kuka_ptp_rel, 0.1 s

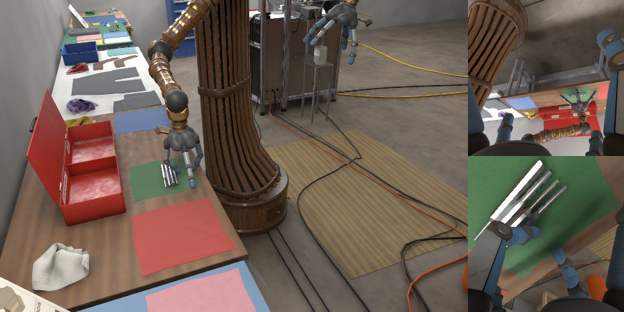R joints -52 -52 85 86 52 -83 -86, 206 -817 871, 0 0 -100, 66 75 0, 35, tips 0 -28 179, 144 0 160, 0 27 179, -145 0 158. L joints -1 84 -82 79 101 -89 -111, 561 -263 1240, -29 -18 -94, 94 -22 -25, 195, tips 0 110 179, 146 0 157, 0 -110 179, -146 0 157. Torso joints 533. Base. Camera 984 -1693 1599, -46 73 -51, 86 51 -3

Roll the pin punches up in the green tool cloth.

R: PTP_REL {A1 0.02, A2 0.06, A3 -0.07, A4 -0.14, A5 -0.04, A6 0.14, A7 -0.08}
R: GRIP(35.3)
